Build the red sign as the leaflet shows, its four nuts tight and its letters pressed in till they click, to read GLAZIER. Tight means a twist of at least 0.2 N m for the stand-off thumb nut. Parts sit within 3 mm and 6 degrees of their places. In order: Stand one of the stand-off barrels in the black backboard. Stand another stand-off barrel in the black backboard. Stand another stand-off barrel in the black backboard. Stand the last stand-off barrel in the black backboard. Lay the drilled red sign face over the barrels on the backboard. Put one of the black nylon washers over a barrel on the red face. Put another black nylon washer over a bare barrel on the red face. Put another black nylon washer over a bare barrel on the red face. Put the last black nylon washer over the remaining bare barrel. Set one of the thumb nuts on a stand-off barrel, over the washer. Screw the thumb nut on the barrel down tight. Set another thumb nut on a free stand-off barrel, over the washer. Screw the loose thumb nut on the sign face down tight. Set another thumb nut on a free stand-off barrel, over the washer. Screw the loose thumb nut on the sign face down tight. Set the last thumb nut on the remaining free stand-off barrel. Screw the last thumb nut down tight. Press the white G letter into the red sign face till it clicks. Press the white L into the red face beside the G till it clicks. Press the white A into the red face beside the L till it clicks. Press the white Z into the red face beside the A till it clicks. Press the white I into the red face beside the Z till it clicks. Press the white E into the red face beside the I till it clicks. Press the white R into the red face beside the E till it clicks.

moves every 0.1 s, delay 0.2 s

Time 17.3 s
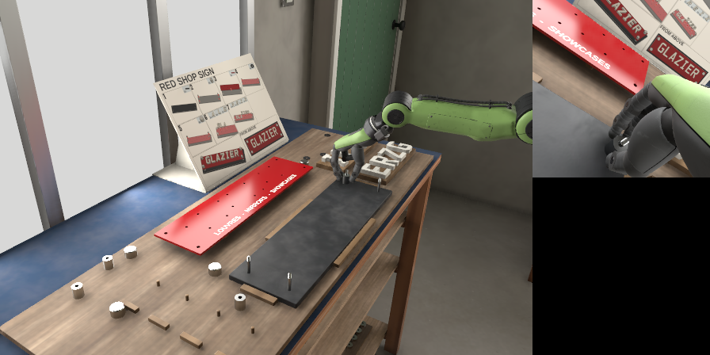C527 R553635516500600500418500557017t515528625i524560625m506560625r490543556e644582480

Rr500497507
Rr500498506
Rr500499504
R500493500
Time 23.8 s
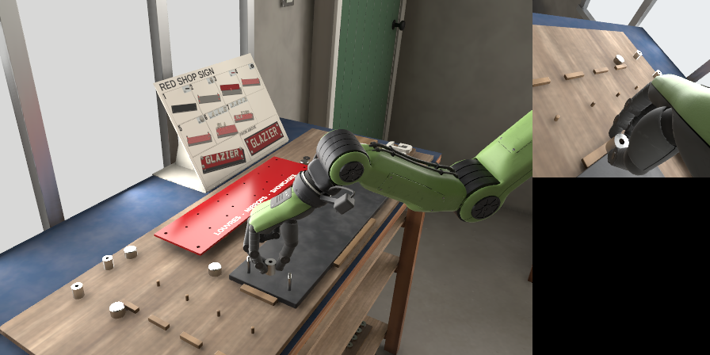C527 R508623410499600500400499506010t515534624i524559626m506559625r490541557e598604436

hold
hold
hold
hold
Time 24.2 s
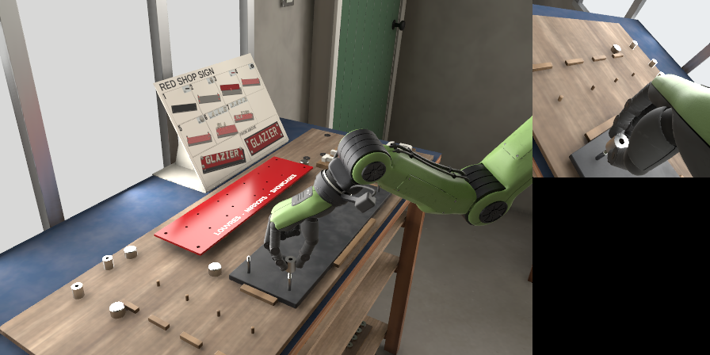C527 R512624412500600500400500508010t515534624i524559626m506559625r490542556e599605436

R501501500
R500504500
R500506500500499500500
R500506500
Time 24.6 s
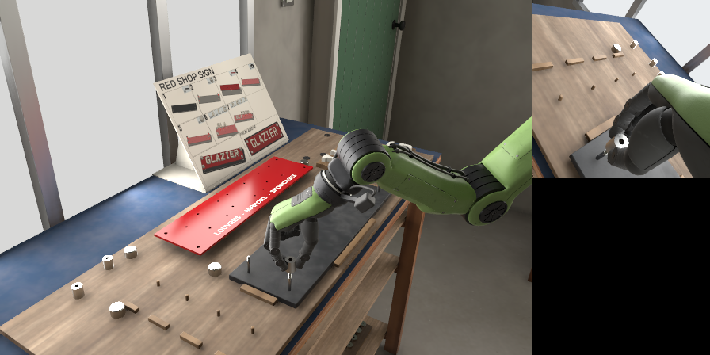C527 R512624412500600500400500508010t515534624i524559626m506559625r490542556e599605436

R500505500
R500505500
R500505500
R500505500
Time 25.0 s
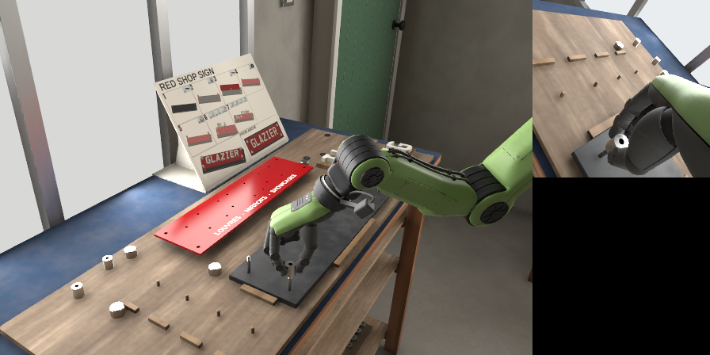C527 R512627412500600500400500507010t515534624i524559626m506559625r490542556e600605437

R500506500
R501506500500499500500
R501505499
R500505500
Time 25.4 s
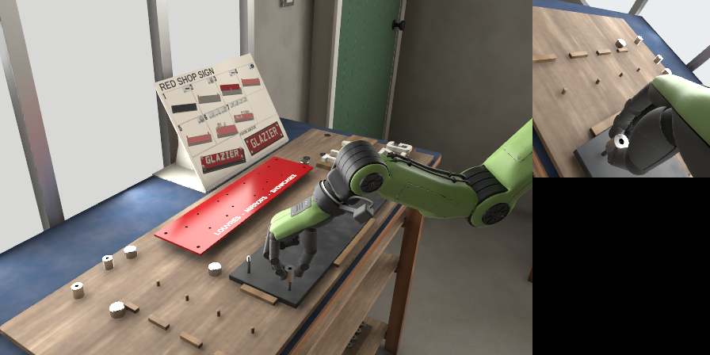C527 R512629412500600500400500507010t515534624i524559626m506559625r490542556e601606437

R500506500
R500506500
R500505500
R500505500500499500500
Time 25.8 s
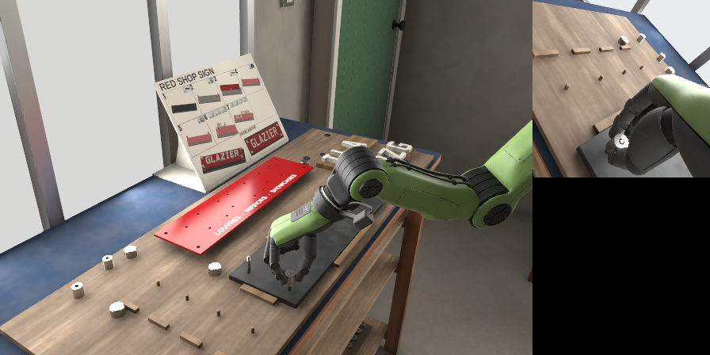C527 R512631412500600500400500506010t515534624i524559626m506559625r490542556e602606437

R500505500
R500505500
R500504500
hold
